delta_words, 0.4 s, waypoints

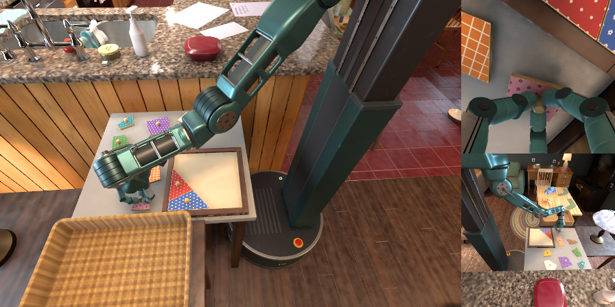R -271 640 344, -8 100 -4, 10 -4 -99, 9, tips 0 -11 152, 12 7 152, -11 7 152. Base. Camera 1414, 1 77 63, 100 -2 0

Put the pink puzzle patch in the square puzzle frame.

R right 20 up 42 away 29 ccw 13 close 9t500515491i481489488m520489488 B500500500
